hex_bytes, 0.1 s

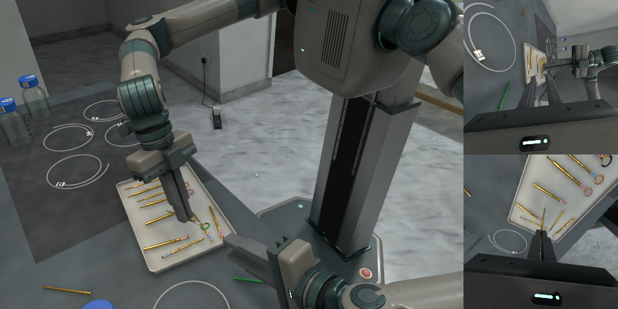R -100 543 508, 24 95 -20, 65 0 76, 4. L 4 513 398, -64 34 68, -24 -94 25, 24. Base. Camera 1425, 0 61 80, 100 0 0

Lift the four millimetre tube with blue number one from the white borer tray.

7937FE8258017FA817FFF800800800800800800D08800800800
